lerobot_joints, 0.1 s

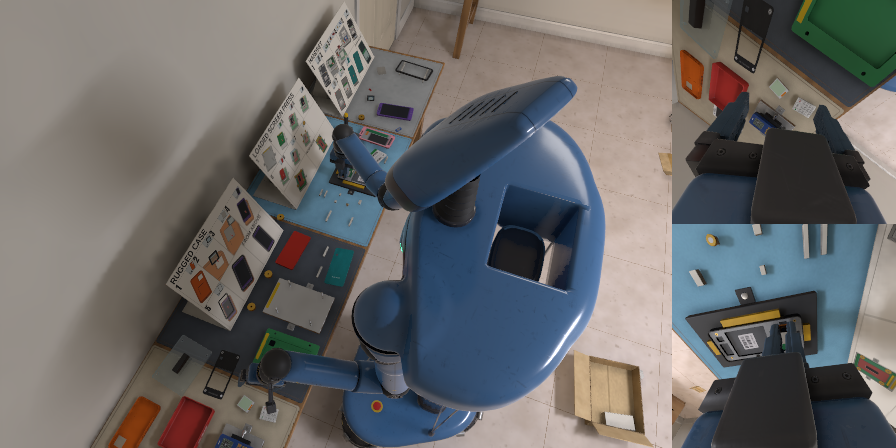R joints 38 24 70 0 -94 -128, 477 -527 48, 1 -1 -100, 100 0 1, 10. L joints 20 -12 129 0 -96 -90, 402 332 143, 34 13 -93, -87 -32 -36, 94. Torso joints 736. Base. Camera 28 519 1518, 23 -47 -85, -93 -37 -4
{"right_j1.pos": 38.2, "right_j2.pos": 24.2, "right_j3.pos": 70.1, "right_j4.pos": 0.1, "right_j5.pos": -93.6, "right_j6.pos": -128.0, "right_grip.pos": 11, "left_j1.pos": 19.8, "left_j2.pos": -11.9, "left_j3.pos": 129.3, "left_j4.pos": -0.2, "left_j5.pos": -96.1, "left_j6.pos": -89.9, "left_grip.pos": 100, "t1.pos": 736.1, "forward.pos": 0.0, "left.pos": 0.0, "turn_left.pos": 0.0}

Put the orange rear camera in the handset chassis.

{"right_j1.pos": 38.5, "right_j2.pos": 25.1, "right_j3.pos": 67.5, "right_j4.pos": 0.0, "right_j5.pos": -92.4, "right_j6.pos": -128.7, "right_grip.pos": 8, "left_j1.pos": 19.9, "left_j2.pos": -11.9, "left_j3.pos": 129.3, "left_j4.pos": -0.2, "left_j5.pos": -96.1, "left_j6.pos": -89.9, "left_grip.pos": 100, "t1.pos": 736.1, "forward.pos": 0.2, "left.pos": -0.2, "turn_left.pos": 0.0}
